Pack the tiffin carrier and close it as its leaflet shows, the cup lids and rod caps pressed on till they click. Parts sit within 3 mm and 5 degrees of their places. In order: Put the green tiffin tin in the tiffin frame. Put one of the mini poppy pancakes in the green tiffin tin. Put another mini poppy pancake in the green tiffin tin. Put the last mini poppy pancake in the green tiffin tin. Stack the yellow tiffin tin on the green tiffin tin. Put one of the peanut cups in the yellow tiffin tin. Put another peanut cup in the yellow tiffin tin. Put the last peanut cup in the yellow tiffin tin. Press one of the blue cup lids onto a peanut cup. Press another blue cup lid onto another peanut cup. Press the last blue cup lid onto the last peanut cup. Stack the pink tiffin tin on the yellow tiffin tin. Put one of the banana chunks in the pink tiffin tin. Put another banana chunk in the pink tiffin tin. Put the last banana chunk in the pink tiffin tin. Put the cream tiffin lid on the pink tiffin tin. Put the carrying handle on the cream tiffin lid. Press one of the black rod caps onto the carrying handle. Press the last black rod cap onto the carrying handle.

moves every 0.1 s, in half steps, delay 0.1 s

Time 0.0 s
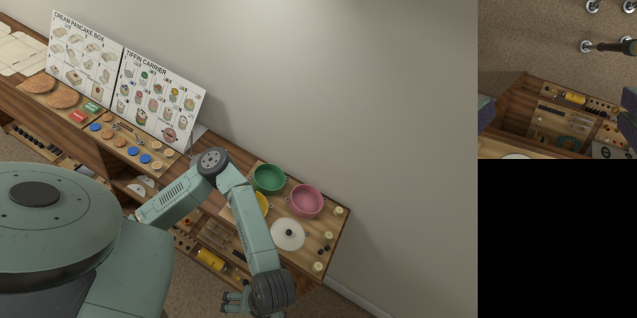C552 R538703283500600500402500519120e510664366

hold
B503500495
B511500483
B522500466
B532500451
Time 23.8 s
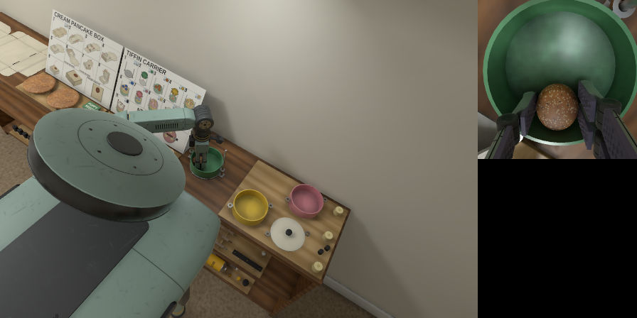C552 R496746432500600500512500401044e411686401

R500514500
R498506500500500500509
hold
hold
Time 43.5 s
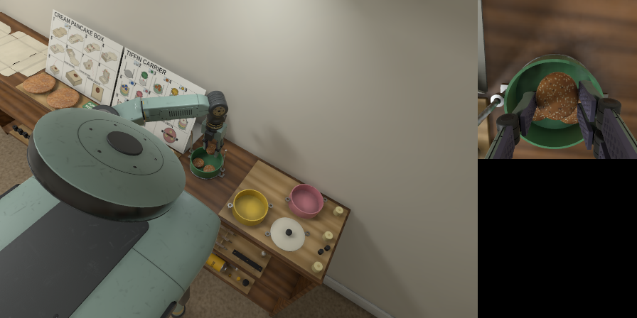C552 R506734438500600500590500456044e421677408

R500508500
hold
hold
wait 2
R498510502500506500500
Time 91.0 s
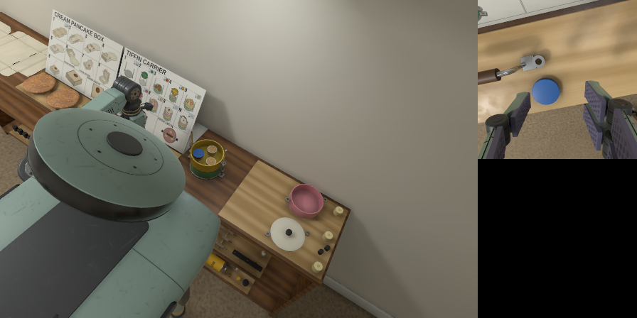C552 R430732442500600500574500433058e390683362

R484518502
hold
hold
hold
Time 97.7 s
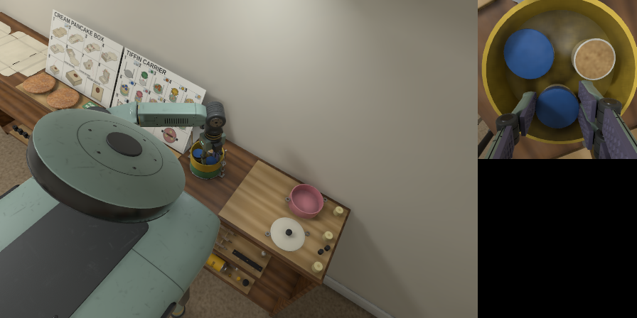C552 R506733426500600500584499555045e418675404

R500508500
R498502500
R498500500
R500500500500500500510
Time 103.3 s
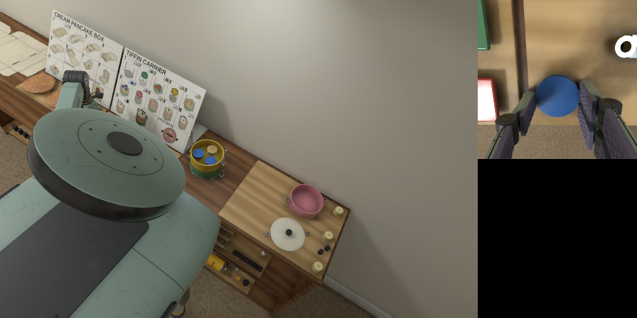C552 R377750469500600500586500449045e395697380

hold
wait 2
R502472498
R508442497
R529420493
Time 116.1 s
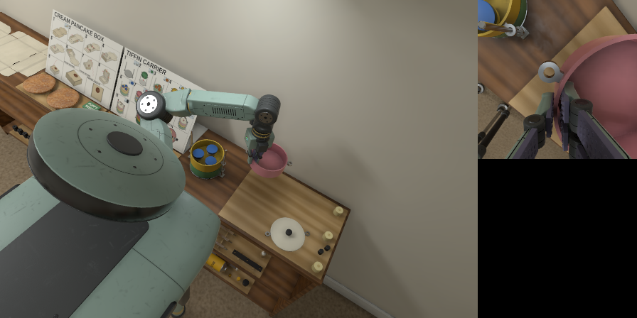C552 R541704409500600500597500523006e455670422

R405456544502516502500e415490463
R403460544500516502500e414484453
R401468546500516500500e413486447
R399474548500518500500e416482439
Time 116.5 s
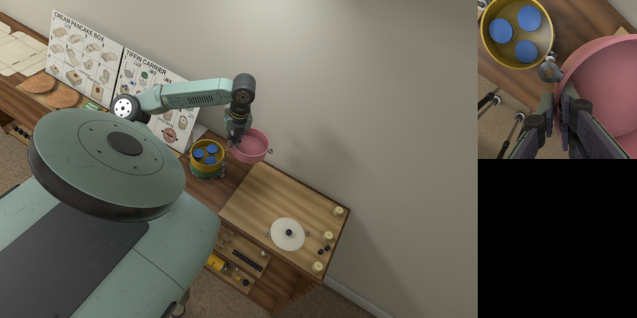C552 R521695418500600500599500512006e438668415

R399482546500518500500e423496446
R401490544500516500500e431500447
R407506543500514500500e437504447
R422522534502512500500e447502448
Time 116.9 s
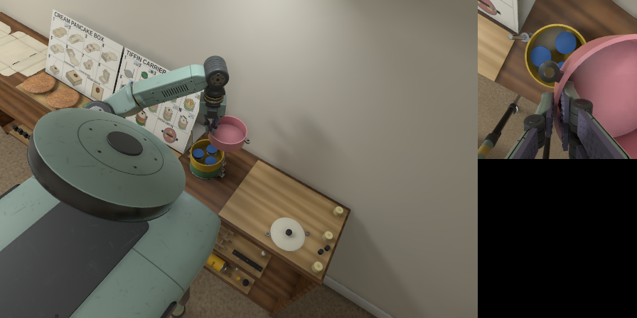C552 R500691427500600500600500499006e421667403

R445538526502510502500e459512466
R466546517500506500500
R483554508500504500500e479522490
R492556503e480502478
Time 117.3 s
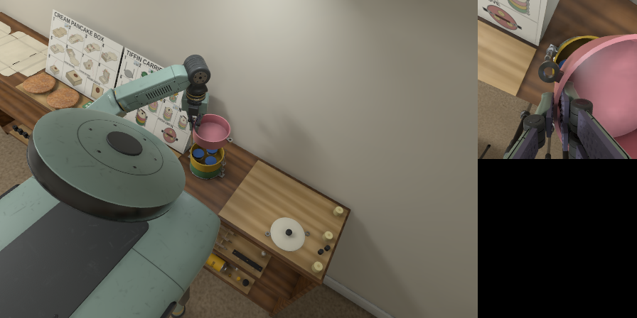C552 R488698433499600500600501492006e413670396

R496550502e486498480
R498540500e489508491
R500524500
hold
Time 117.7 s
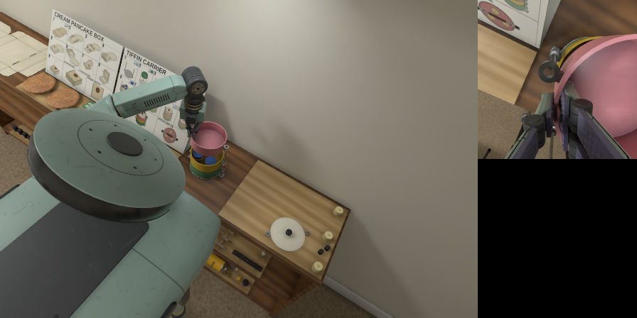C552 R486708434499600500600501491006e410671393

hold
hold
R500500500
R500500500500500498500
R500502500498500496500
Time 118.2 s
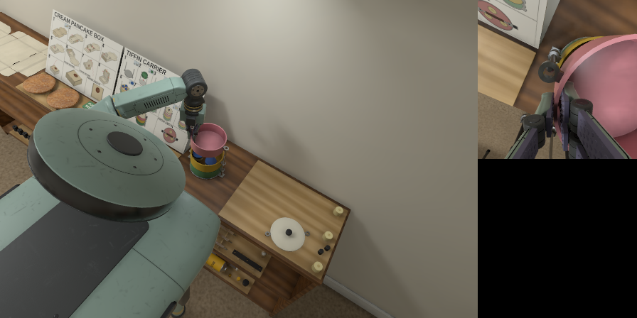C552 R486710434499600500600501491006e409671393

R500502500
R500504500498500496500
R500506500
R500508500
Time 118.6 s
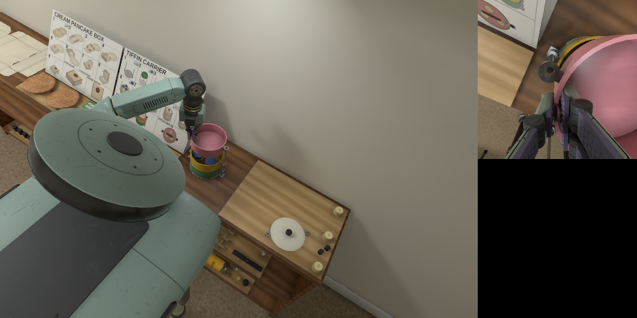C552 R486711434502600499600498491006e409673393

R500510500
R500510500
hold
hold
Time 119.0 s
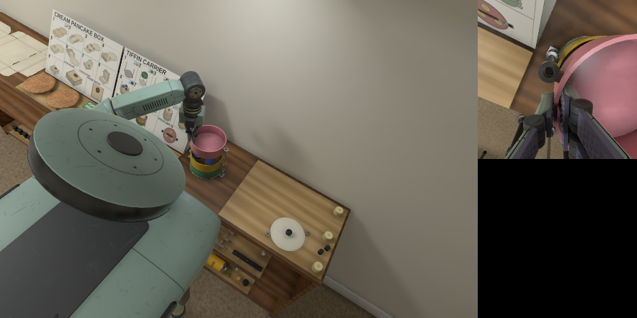C552 R486713434502600499600498491006e408674393

hold
R500516500
R500534500
R500542498
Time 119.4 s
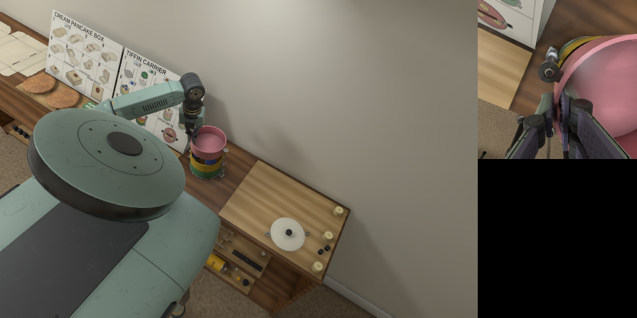C552 R486715434502600499600498491006e408675393

R500538498
R500530500
R500522500
R500512500
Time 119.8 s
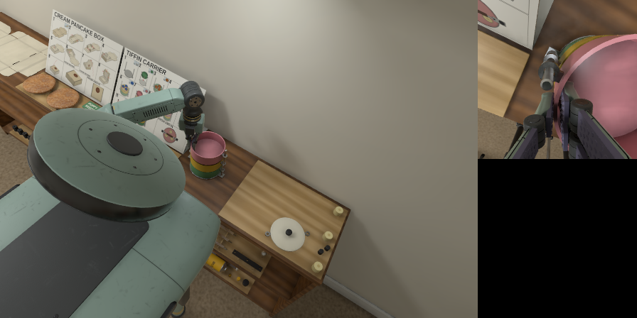C552 R486723434502600499600498491006e407678393

R500504500500500500518
hold
hold
hold
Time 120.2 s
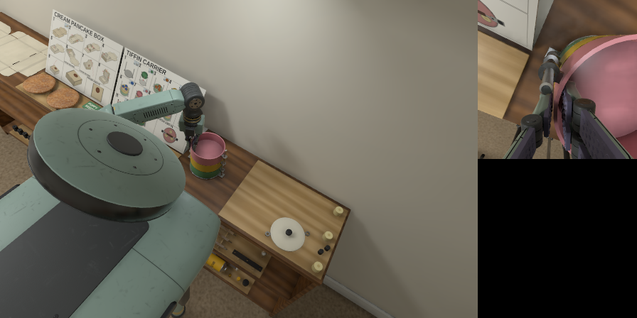C552 R486724434501600499600498491013e407679393

hold
hold
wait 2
R502472500
R506442497
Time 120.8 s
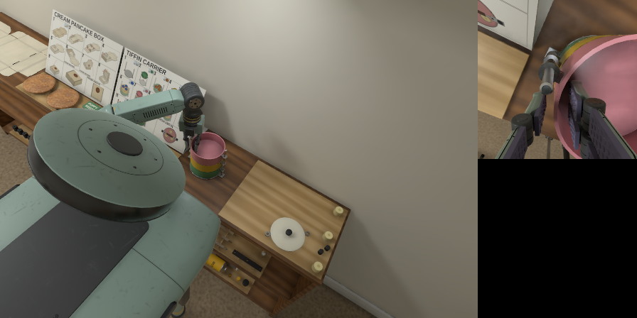C552 R486724434502600499600498491024e406679393

R522420486500498500500
R543420474500496500522
R570438463500494500500
R590464451500490500500e556466540
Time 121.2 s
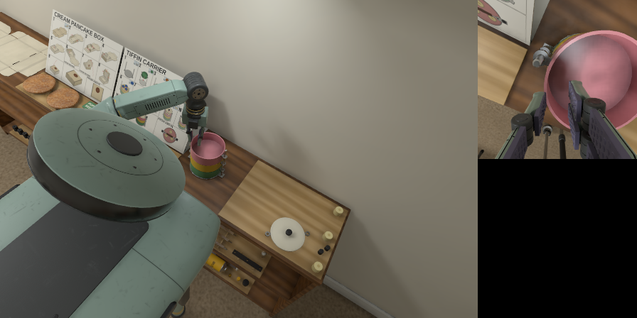C552 R491709431502600499600498493024e411671394

R596486446500488502500e563484553
R598494446500490500500e567478547
R600498444500490500500e575480550
R600502444498490500500e583494557
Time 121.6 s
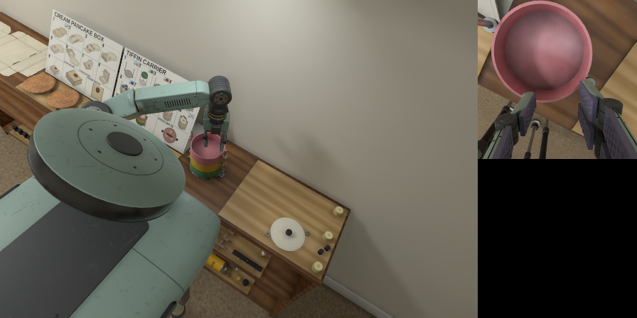C552 R510704421501600500600499500046e423664403

R598508446498488500500e592512564
R598512446500488498500e595508554
R598518444500490498500e599510549
R596522444500490498500e605506539
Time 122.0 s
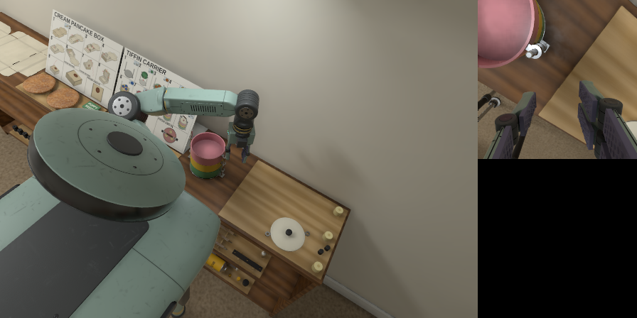C552 R531706409501600500600499508046e442664414

R598526446500490500500e612518540
R596528448500490500500e610512528
R596530448500490498500e612518522
R594532447500488498500e607522515
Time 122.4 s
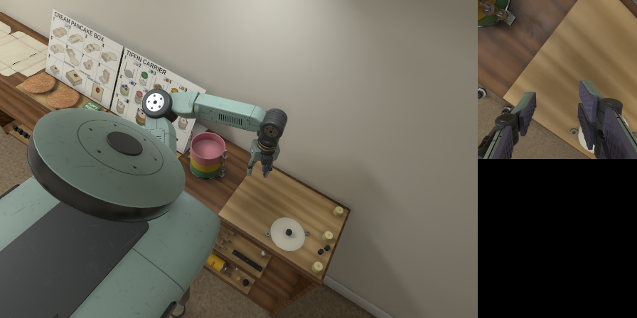C552 R551711398500600500599500515046e465666422

R594532447500490498500e608514503
R596532448500490498500e606502491
R596530448500490498500
R598530448500490498500e607518481
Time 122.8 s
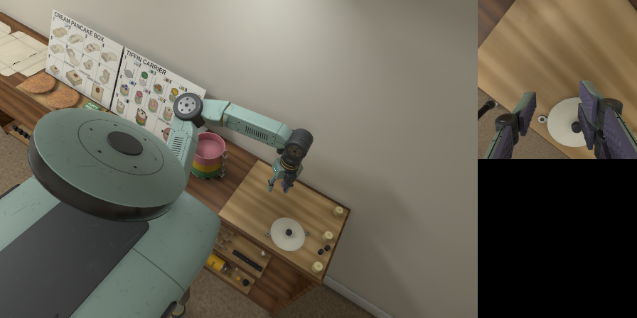C552 R570717387500600500597500523046e488668423

R596530448500490498500e607536481
R596532448500488498500e603534473
R594532449500488498500
R594532449500490498500
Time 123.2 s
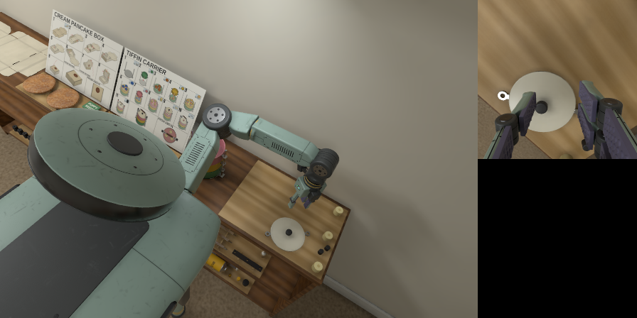C552 R591724376500600500595500531046e512673418

R594530449500490498500
R596530450500490498500
R591530453500490498500
R583528456500492498500
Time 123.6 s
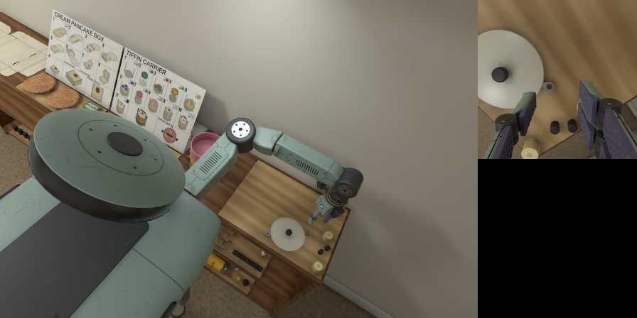C552 R610730365499600500593501538046e531676407

R564520468500494498500
R544512480500496498500
R523506492
hold
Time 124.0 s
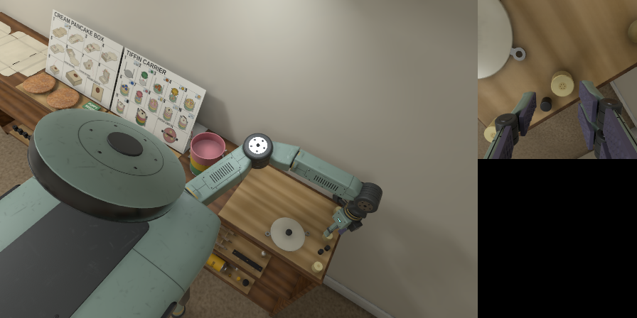C552 R624734357499600500591501542046e543679396

hold
hold
hold
R500520502
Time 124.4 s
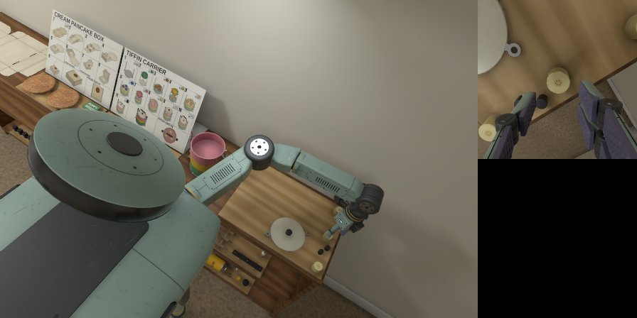C552 R625735357499600500591500542046e543679395

R500542502
R500556502
R500552502
R500540500
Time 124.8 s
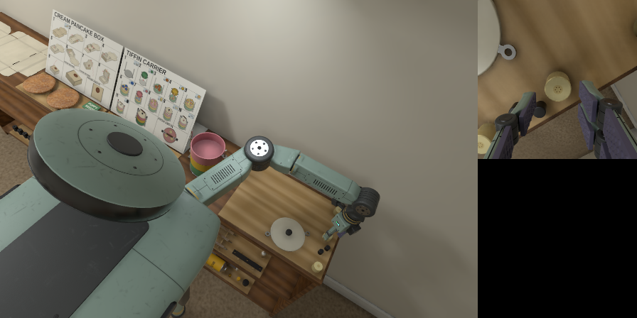C552 R625742357499600500591500542046e543683397

R500530500
hold
R500504500
hold
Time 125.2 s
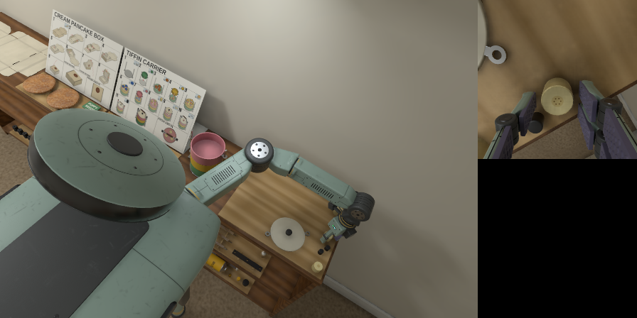C552 R625748357500600500591500542046e544685397

R500500500500500500482
R500500500
hold
hold
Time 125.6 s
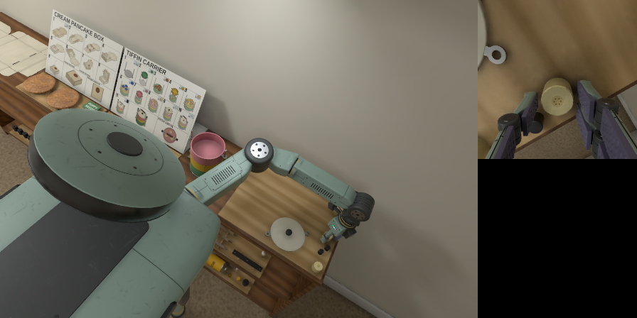C552 R625748357500600500591500542039e544685397

hold
hold
hold
hold
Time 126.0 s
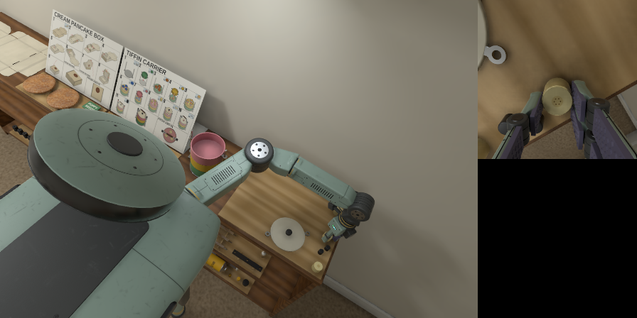C552 R625748357500600500591500542030e544685397

R498472502
R492444503500498500500
R469424513500494498500
R443428522500492500500e452462537
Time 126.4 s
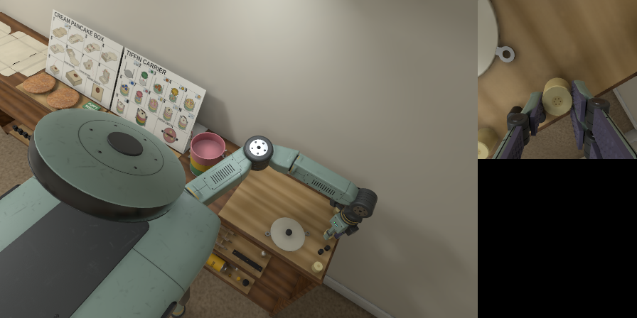C552 R623741358500600500590500543030e543683397

R422442532500490500500e436468552
R408462535500488500500
R400476536500488502500
R400480538500488502500
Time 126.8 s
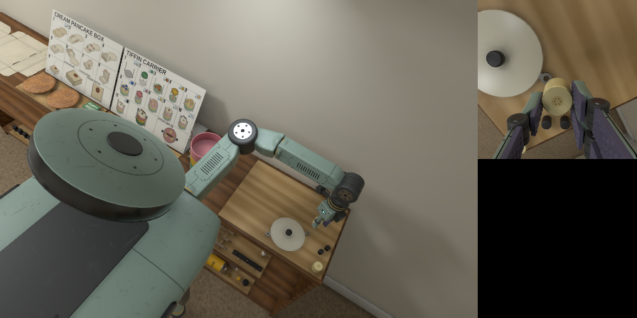C552 R606730364501600500587499550030e530675407

R400482538500488502500
R397482540500486502500
R395480539498486502500e399488540
R398480538498486502500e400494534
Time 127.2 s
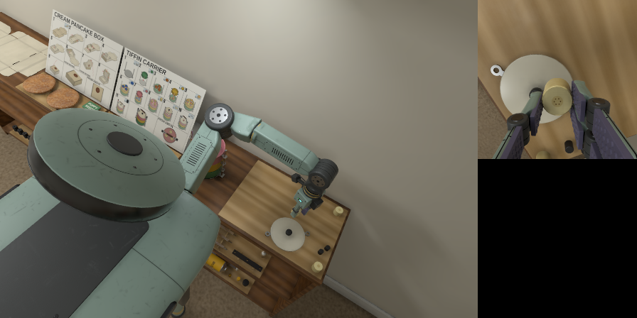C552 R586726372501600501582499558030e511670417

R400480538500488504500e399494528
R398482538500488504500e395492519
R397480540500488502500e390496515
R400480538500488502500e390504511
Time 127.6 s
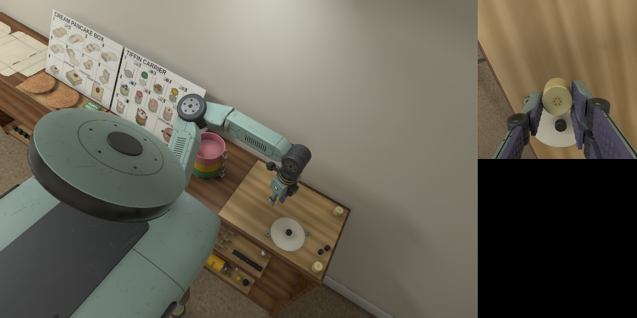C552 R565722380501600500576499565030e489669423

R400482538500486502500
R400482538498486502500
R401482542498486502500
R403480546500488502500
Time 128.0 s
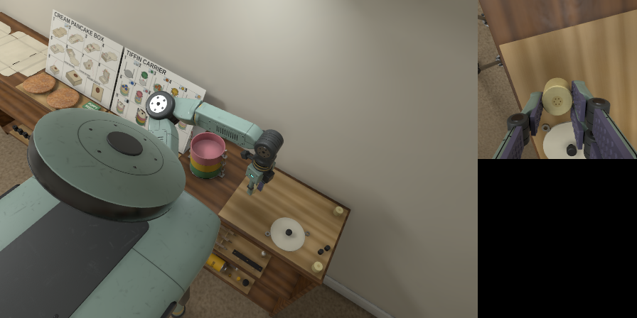C552 R544718387501600500570499572030e464670424

R406480553500488502500e385500464
R410480557500488502500e388498456
R413480565500486502500e398504453
R418482570500486502500e407496446
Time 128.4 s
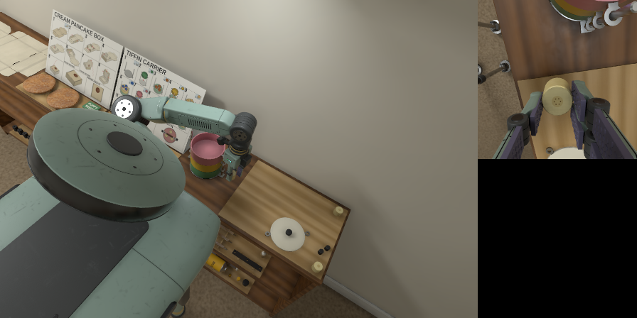C552 R525714398501600500563499577030e440671417

R423480578500486502500e419496447
R427480581500488502500
R433482584500488502500
R435486584500488500500e456490455
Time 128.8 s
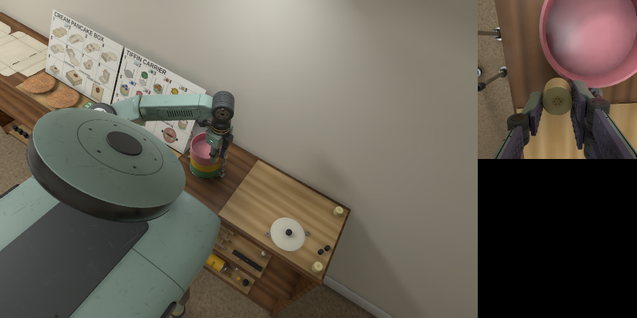C552 R509710414500600499556500583030e423672407

R438492578502488500500e462486458
R445502569502490502500
R461516550502494502500
R481526528502496500500
